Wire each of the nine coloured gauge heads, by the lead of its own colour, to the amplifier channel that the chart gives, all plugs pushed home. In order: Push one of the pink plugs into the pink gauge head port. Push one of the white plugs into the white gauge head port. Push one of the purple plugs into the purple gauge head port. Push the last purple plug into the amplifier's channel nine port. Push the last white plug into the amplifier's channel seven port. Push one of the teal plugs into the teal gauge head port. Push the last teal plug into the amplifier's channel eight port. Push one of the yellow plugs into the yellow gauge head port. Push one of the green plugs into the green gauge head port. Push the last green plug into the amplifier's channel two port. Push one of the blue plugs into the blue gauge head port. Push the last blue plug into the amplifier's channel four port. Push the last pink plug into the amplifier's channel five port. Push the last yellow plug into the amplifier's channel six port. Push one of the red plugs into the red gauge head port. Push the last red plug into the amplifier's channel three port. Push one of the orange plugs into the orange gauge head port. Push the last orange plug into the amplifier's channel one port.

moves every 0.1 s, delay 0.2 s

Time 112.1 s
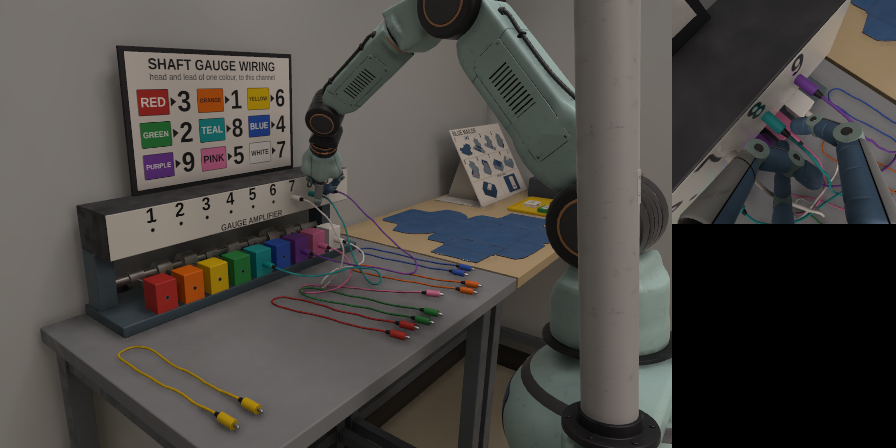C516 R490567550491580559584538461028t500528601i518507642m483507643e547474458

Ri499500502
hold
Rm501500501
hold
hold
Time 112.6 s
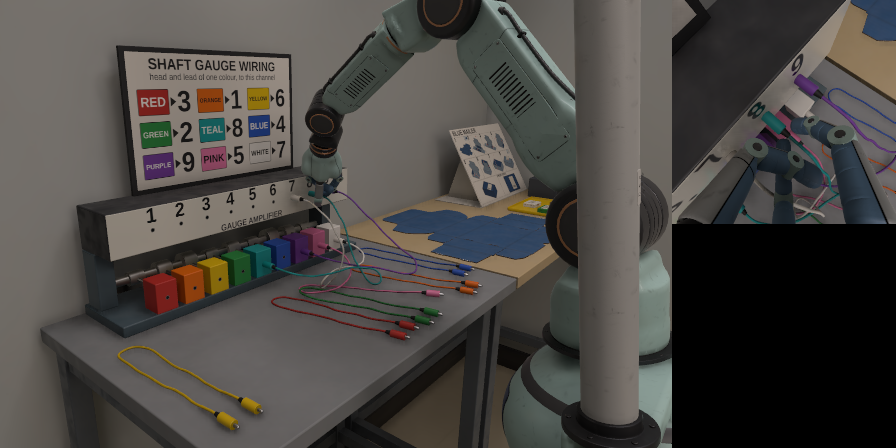C516 R490567550491580559584538461026t500528602i515508646m484508646e547474458

R506496494
R513493487
R518491476500502500500
R519491466499507501500
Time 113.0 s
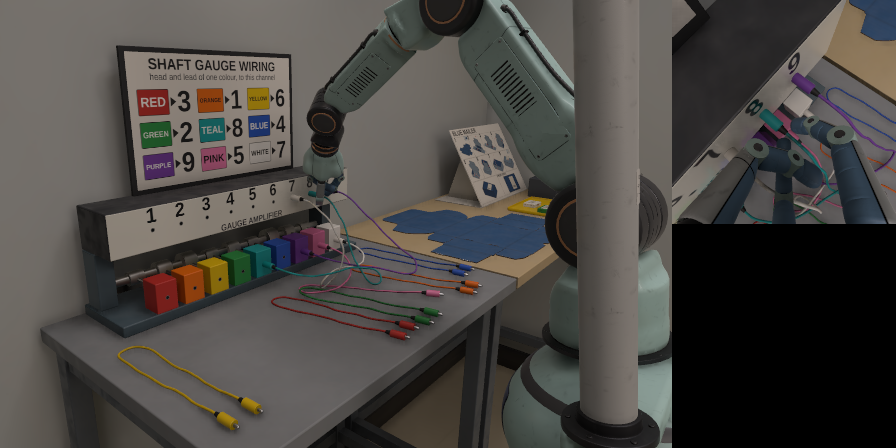C516 R492566548491580559584538461026t500528602i515508646m485508647e548473457

R514494458498516502500
R507497453497525504500
R501501452496530506500
R497503453496531507500
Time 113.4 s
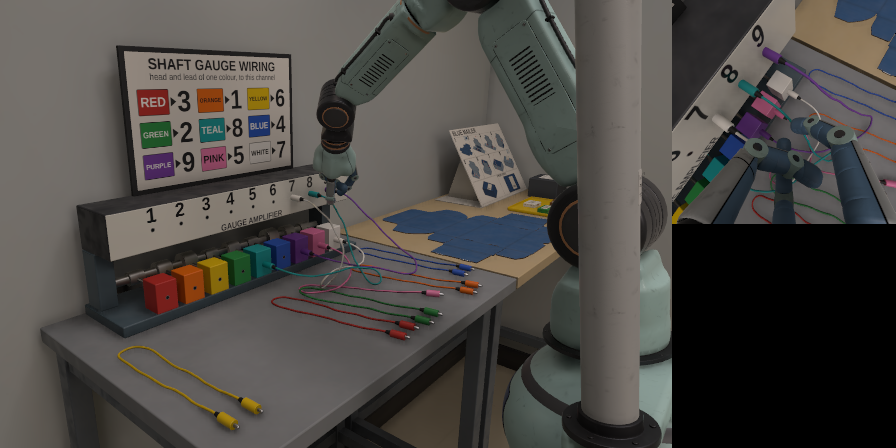C516 R499563533499581559575540447026t500528602i515508646m485508647e554465448

R493505453496531508500
R491506453497531509500
R489507455498531509500
R488508456499531509500
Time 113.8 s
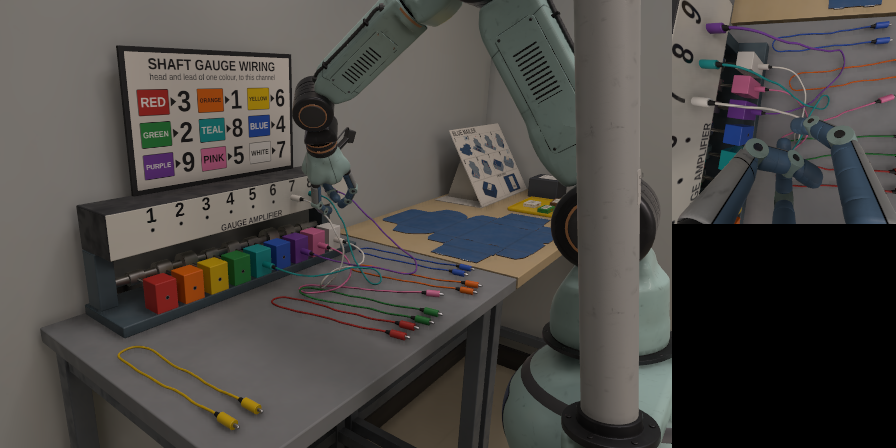C516 R498564512514584552539544419026t500528602i515508646m485508647e552464442

R487509455501531509500
R486509456502530509500
R485509455502531509500
R484510456503531508500
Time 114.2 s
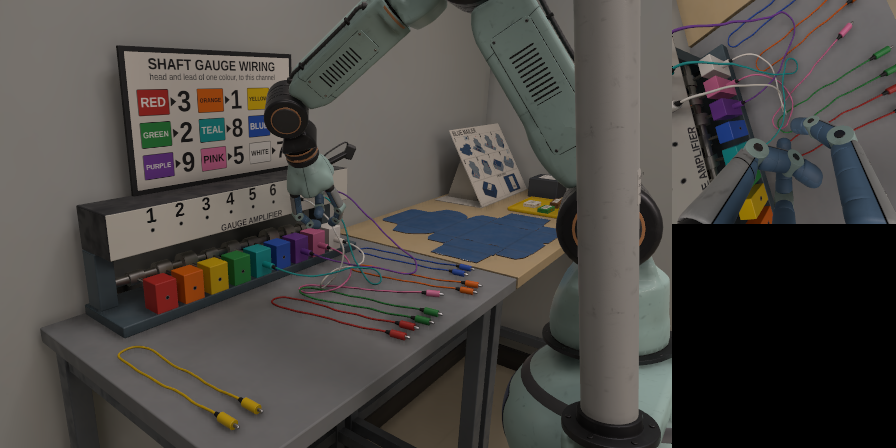C516 R494567495523586545499546411026t500528602i515508646m485508647e547465438

R483510456503531506500
R483511456503531505500
R483511457503530504500
R482512457503531503500
